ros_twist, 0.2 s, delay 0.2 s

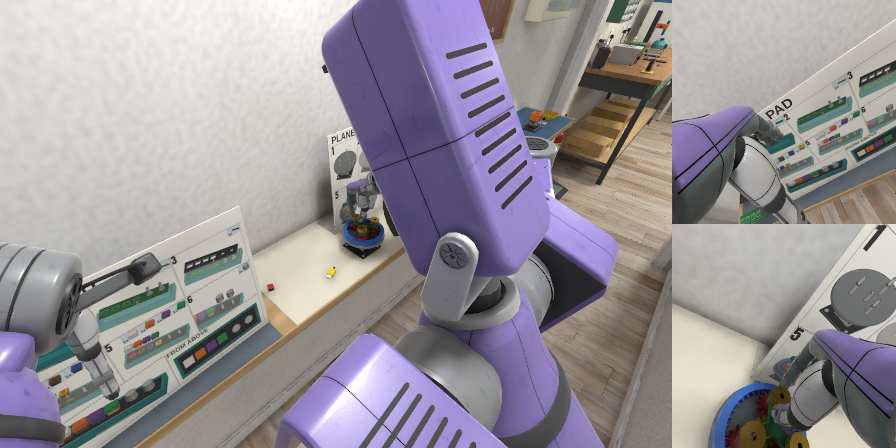R 487 -342 977, 1 0 -100, 95 -32 0, 8, tips 12 30 124, 15 64 125, 7 43 64, -10 41 57. L 391 309 1173, 0 0 -100, -100 0 0, 96, tips 15 12 123, 21 -106 124, 4 -106 125, -13 -107 122. Base. Camera 33 302 1544, 50 -62 -61, -76 -65 3

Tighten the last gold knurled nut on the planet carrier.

right_twist: {linear: {x: -0.001, y: -0.002, z: 0.000}, angular: {x: -0.01, y: 0.01, z: 0.02}}
right_gripper: {position: 0.000}
right_thumb: {thumb_x: -0.003, thumb_y: -0.015, thumb_z: 0.005}
right_index: {index_x: -0.003, index_y: 0.014, index_z: 0.005}
right_middle: {middle_x: 0.000, middle_y: 0.000, middle_z: 0.000}
right_ring: {ring_x: 0.000, ring_y: 0.000, ring_z: 0.000}
left_twist: {linear: {x: 0.000, y: 0.000, z: 0.000}, angular: {x: 0.00, y: 0.00, z: 0.00}}
left_gripper: {position: 0.096}
left_thumb: {thumb_x: 0.000, thumb_y: 0.000, thumb_z: 0.000}
left_index: {index_x: 0.000, index_y: 0.000, index_z: 0.000}
left_middle: {middle_x: 0.000, middle_y: 0.000, middle_z: 0.000}
left_ring: {ring_x: 0.000, ring_y: 0.000, ring_z: 0.000}
cmd_vel: {linear: {x: 0.000, y: 0.000}, angular: {z: 0.00}}
